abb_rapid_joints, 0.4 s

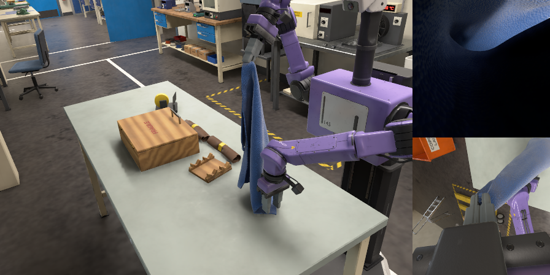R joints 170 19 52 79 -13 -93 155, 487 -83 1357, 59 11 -80, -80 -8 -60, 4. L joints 114 24 59 93 -43 -78 -10, 513 64 903, -1 -8 -100, -100 0 1, 34. Torso joints 704. Base. Camera 1082 708 1644, -42 -77 -48, -86 51 -8
T_ROB_R: MoveAbsJ [169.6,18.6,52.0,78.9,-13.3,-92.5,154.7], vmax, fine, tool0;
T_ROB_R: g_MoveTo 4.2;
T_ROB_L: MoveAbsJ [114.0,23.8,59.1,93.0,-43.0,-77.7,-10.1], vmax, fine, tool0;
T_ROB_L: g_MoveTo 33.8;
Set_torso [703.6];
Set_base [0.0,0.0,0.0];

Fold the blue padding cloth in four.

T_ROB_R: MoveAbsJ [169.7,18.7,52.0,78.9,-13.4,-92.4,154.6], vmax, fine, tool0;
T_ROB_R: g_MoveTo 0.0;
T_ROB_L: MoveAbsJ [113.7,23.6,58.9,93.0,-43.4,-77.1,-10.1], vmax, fine, tool0;
